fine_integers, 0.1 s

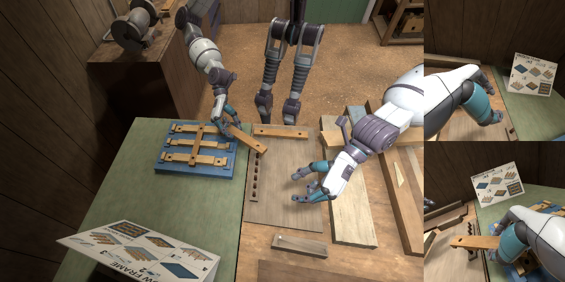R 610 17 113, 15 74 -66, 98 -20 0, 18, tips 21 31 153, 23 83 155, 9 55 79. L 783 348 222, 28 -68 -68, -92 -39 2, 28, tips 22 -24 153, 22 -92 155, 9 -55 93. Camera 1134 376 892, -44 -42 -79, -55 82 -13
60968,1726,11309,-19108,-15613,-8599,1792,2110,3065,15254,2275,8324,15452,904,5470,7900,78322,34822,22196,21038,-13846,9119,2843,2170,-2434,15294,2169,-9176,15474,890,-5456,9274

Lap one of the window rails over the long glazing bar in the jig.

62946,-3064,11209,-20779,-14016,-9355,270,2343,4639,14867,2514,6719,15047,905,5471,7891,78323,34825,22227,21039,-13847,9121,2850,2172,-2444,15296,2163,-9162,15471,888,-5464,9292
